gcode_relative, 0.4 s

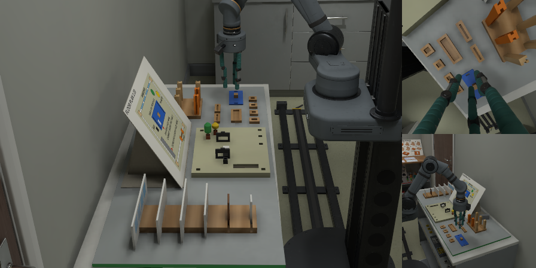R 404 -259 103, 0 1 -100, 98 20 0, 38. Base. Camera 334 1670 958, 9 -87 -48, -100 -8 -4

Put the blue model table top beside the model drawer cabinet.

G91 G1 X-1.4 Y-53.8 Z-30.9 A0.0 B-0.3 C-8.2 S38.3
